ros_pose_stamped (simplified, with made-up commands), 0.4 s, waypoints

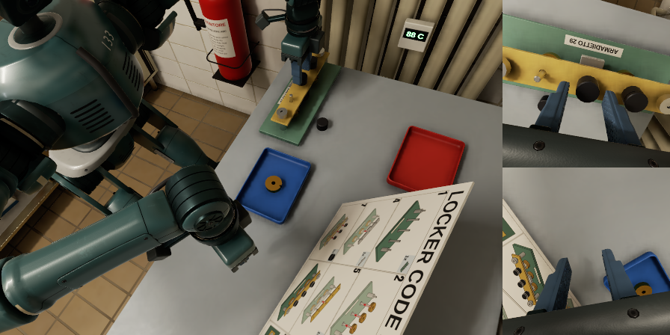R 487 -165 127, 0 1 -100, -91 41 0, 38. L 431 281 101, -1 -1 -100, 4 100 -1, 40. Base. Camera 650 -254 655, -33 39 -86, 89 44 -14
right_pose: {position: {x: 0.4871, y: -0.1652, z: 0.1270}, orientation: {x: -0.542, y: 0.840, z: 0.001, w: 0.003}}
right_gripper: {position: 0.0376}
left_pose: {position: {x: 0.4306, y: 0.2807, z: 0.1011}, orientation: {x: -0.018, y: -1.000, z: 0.005, w: 0.004}}
left_gripper: {position: 0.0399}
base: {forward: 0.0000, left: 0.0000, turn_left: 0.000}

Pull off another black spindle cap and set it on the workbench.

right_pose: {position: {x: 0.4871, y: -0.1653, z: 0.1267}, orientation: {x: -0.542, y: 0.840, z: 0.001, w: 0.003}}
left_pose: {position: {x: 0.4299, y: 0.2816, z: 0.0850}, orientation: {x: -0.018, y: -1.000, z: 0.005, w: 0.006}}
base: {forward: 0.0000, left: 0.0001, turn_left: 0.000}
